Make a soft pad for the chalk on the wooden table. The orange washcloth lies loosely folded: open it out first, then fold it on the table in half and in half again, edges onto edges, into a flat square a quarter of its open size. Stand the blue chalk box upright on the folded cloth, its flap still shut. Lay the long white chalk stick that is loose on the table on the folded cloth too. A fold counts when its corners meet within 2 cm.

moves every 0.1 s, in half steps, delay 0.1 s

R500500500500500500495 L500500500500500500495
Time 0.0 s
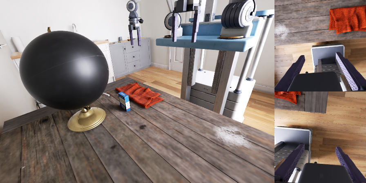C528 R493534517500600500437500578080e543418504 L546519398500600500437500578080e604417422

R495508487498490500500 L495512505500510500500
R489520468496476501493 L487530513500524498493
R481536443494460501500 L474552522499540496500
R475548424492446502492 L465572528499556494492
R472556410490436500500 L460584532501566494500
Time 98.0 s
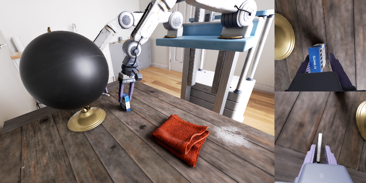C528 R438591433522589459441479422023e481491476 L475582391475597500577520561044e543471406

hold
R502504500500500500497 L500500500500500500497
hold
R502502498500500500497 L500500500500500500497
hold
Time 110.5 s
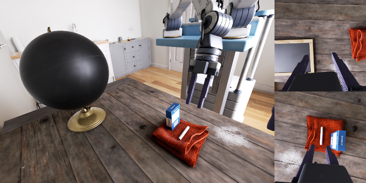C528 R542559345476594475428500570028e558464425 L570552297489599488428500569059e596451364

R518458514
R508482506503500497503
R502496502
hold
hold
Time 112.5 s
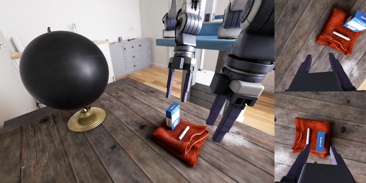C528 R527564353479593469428507569050e549458429 L537563313484599505529500596041e579463364

R491542486498500500497 L460554521500550502497
R489544486 L459554519500548502500
R491544486 L461554519500548502496
R491542486500500500500 L461554519500546500500
R491536488 L467548518500542500500
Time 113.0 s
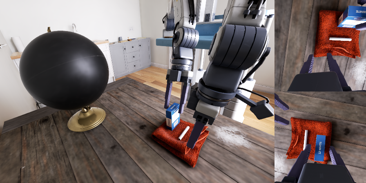C528 R525573349479592468428507569047e547467425 L528575317487599511563500578034e573476363

R494524493 L476532512500528500500
R497510497500500500497
L498502500
R500500500500500500497
hold
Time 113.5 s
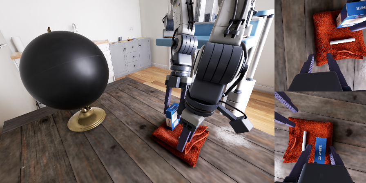C528 R524576348479593469428507569041e547470424 L525579319488599513572500569034e570481363

R500500500500500500497
hold
R500500500500500500497
hold
R500500500500500500497
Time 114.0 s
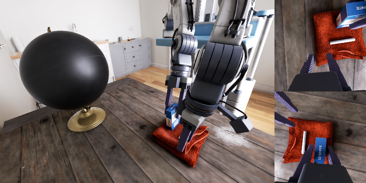C528 R524577348479593469428507569035e547470424 L525579319488599513572500569034e570481363

hold
R500500502500500500497
hold
R500498500500500500497
hold
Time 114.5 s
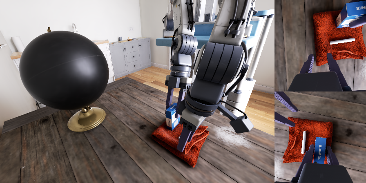C528 R524577349479593469428507569026e547470424 L525579319488599513572500570034e570481363

R500498500500500500497
hold
R500500500500500500497
hold
R500500500500500500497
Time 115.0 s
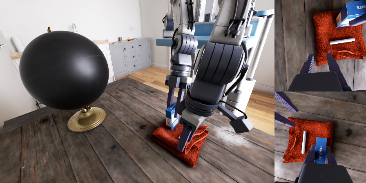C528 R524576348479593469428507569022e547470424 L525579319488599513572500570034e570481363

hold
hold
L499518506
L498534511
L496548511
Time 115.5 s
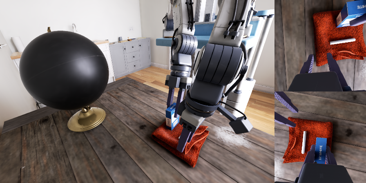C528 R524576348479593469428507569022e547470424 L525582319488599513572500570034e570482363

L497544507
L498532502
hold
hold
hold
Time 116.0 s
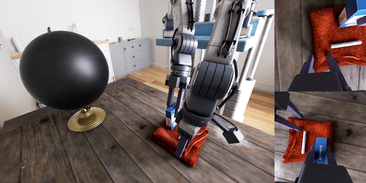C528 R524576348479593469428507569022e547470424 L525588320488599513572500570034e569486362

L500500502500500500497
hold
L500500502500500500497
L500500500
L500500500500500500497
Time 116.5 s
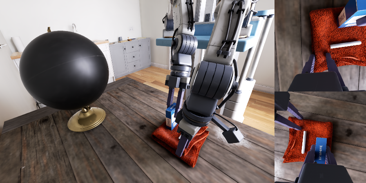C528 R524576348479593469428507569022e547470424 L525588320488599513572499569028e569486362

hold
L500500500500500500497
hold
hold
hold
